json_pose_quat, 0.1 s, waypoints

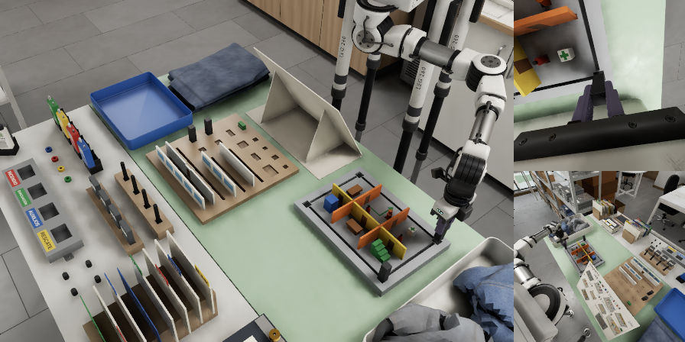R 584 467 91, 0 -1 -100, -96 27 0, 19. Base. Camera 1533 595 1138, -54 -44 -71, -64 77 0
{"arm": {"position": [0.584, 0.467, 0.091], "rotation": [0.003, 0.606, -0.795, 0.001], "gripper": 0.019}, "base": [0.000, 0.000, 0.000]}

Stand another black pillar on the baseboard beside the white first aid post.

{"arm": {"position": [0.584, 0.467, 0.074], "rotation": [0.002, 0.603, -0.798, 0.005], "gripper": 0.000}}
